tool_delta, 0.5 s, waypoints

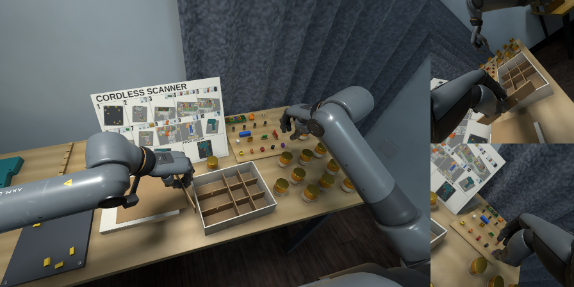R 244 446 454, 4 100 9, -36 -7 93, 18, tips 17 30 123, 25 64 124, 6 64 125, -13 40 67. L -92 472 279, 5 100 7, -88 8 -46, 0, tips 17 -40 123, 24 -54 125, 6 -54 124, -14 -42 56. Base. Camera 611, 0 74 67, 100 0 0

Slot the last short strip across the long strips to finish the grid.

R500500500500500500501t500500500i500500500m500500500r500500500 L541423523501502525501t502486495i499508497m500507497r500500500 B500500500
